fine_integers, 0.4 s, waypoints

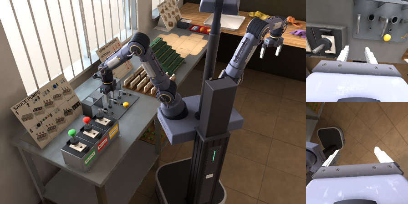R 182 -567 377, 0 0 -100, 0 -100 0, 110. L 256 504 205, 0 0 -100, 71 -71 -1, 50. Base. Camera -1102 655 1232, 75 -24 -62, -30 -95 0
18175,-56671,37685,-31407,-2,21,11000,25583,50401,20514,-29001,-11964,39,5030,0,0,0

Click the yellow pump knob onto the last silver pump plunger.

18205,-56686,37668,-31405,-1,14,11000,36443,40370,12863,-29030,-11975,-3,5030,1,-2,-1
